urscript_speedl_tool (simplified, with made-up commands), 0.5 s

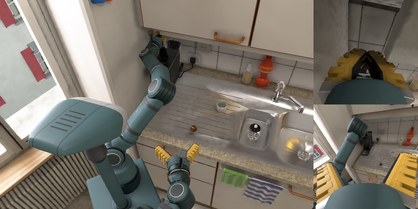R -5 886 522, -3 19 98, 100 1 3, 87. L -61 1018 1311, 37 4 93, 93 0 -37, 0. Camera 1434, -7 78 63, 100 8 0

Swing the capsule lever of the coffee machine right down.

right: speedl(in_tool([0.000, 0.000, 0.000, 0.00, 0.00, 0.00]), a=5)
right: rq_move(1)
left: speedl(in_tool([-0.044, -0.002, -0.058, 0.00, -0.03, 0.01]), a=5)
left: rq_move(255)
